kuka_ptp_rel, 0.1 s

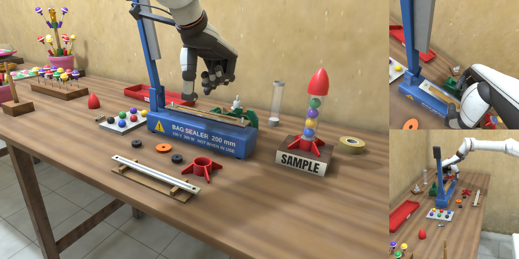R joints 34 15 83 7 61 -57, 642 -289 123, -1 1 -100, 100 -5 -1, 27, tips 23 33 154, 23 100 156, 8 62 105, -14 58 94, -31 56 84. Torso joints 262. Base. Camera 59 -600 344, 79 45 -42, 49 -87 0

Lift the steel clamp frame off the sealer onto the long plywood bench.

PTP_REL {A1 0.04, A2 0.47, A3 -0.02, A4 0.32, A5 -0.47, A6 -0.14}
GRIP(26.8)
